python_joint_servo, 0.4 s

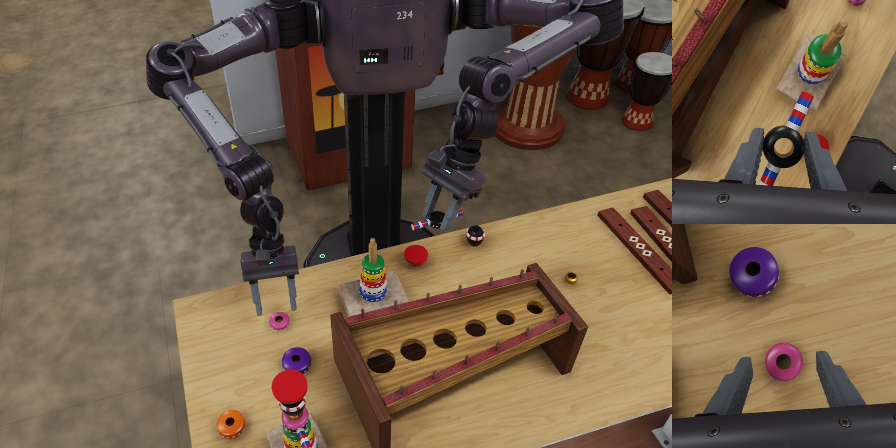R joints 95 56 -117 94 -46 -13 -57, 591 -305 50, 43 2 -90, 4 -100 0, 60. L joints 108 32 -104 100 -60 9 -74, 537 33 203, 22 -32 -92, -82 -57 0, 37. Torso joints 714. Base. Camera 1420 -218 1085, -71 4 -70, 10 99 -5
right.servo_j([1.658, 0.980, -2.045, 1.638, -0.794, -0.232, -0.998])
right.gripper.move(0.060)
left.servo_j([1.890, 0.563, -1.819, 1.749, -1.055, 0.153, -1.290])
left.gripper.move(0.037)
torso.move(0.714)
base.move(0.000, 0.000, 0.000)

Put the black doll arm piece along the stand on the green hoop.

right.servo_j([1.660, 0.981, -2.044, 1.640, -0.796, -0.231, -0.998])
left.servo_j([1.909, 0.251, -1.798, 1.472, -1.061, 0.241, -1.274])
left.gripper.move(0.025)
